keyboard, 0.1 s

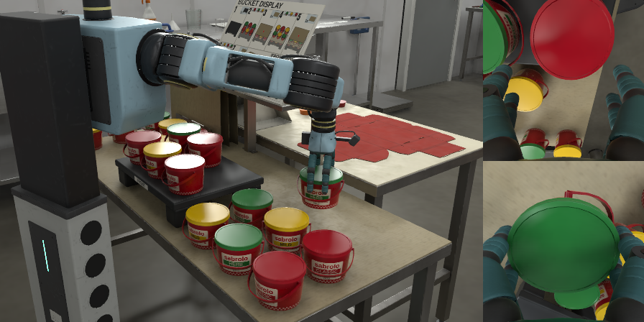R 202 532 1214, 0 100 0, -28 0 -96, 105, tips 20 -60 132, 19 61 132, -19 61 132, -19 -61 132. L -327 465 1550, 0 100 0, -79 0 -62, 110, tips 19 62 133, 19 -64 132, -19 -64 132, -19 62 133. Base. Camera 675, 0 37 93, 100 1 0

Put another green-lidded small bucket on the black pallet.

R> a18 r8 w12 e3 x15 L> a8 r9 w20 q2 z2 middle 0 -1 0 ring 0 1 0
